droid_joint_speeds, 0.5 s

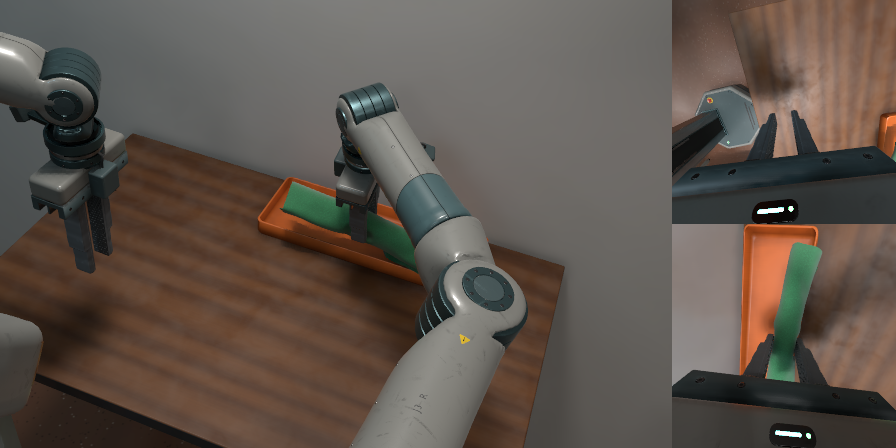R joints 88 13 -78 57 -108 88 -45, 831 -101 83, 26 -1 -97, -97 3 -26, 39. L joints 134 35 -129 115 119 -68 148, 528 195 164, 0 0 -100, 100 -7 0, 28. Torso joints 579. Camera -109 -301 909, 73 19 -66, 32 -94 8

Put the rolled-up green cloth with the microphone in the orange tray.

[-0.04, -0.19, -0.02, -0.48, -0.01, -0.17, -0.27, 0.77, 0.00, 0.00, 0.00, 0.00, 0.00, 0.00, 0.00, 0.78, 0.000]
